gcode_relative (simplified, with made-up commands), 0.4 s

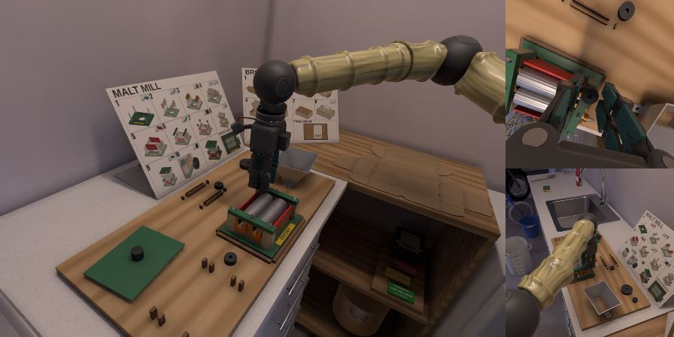R 752 -200 1016, 0 0 -100, 11 -99 0, 32. Base. Camera 519 312 1363, 40 -77 -50, -86 -50 9

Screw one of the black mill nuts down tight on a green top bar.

G91 G1 X0.7 Y0.4 Z-0.5 A0.0 B0.1 C-9.5 S0.4
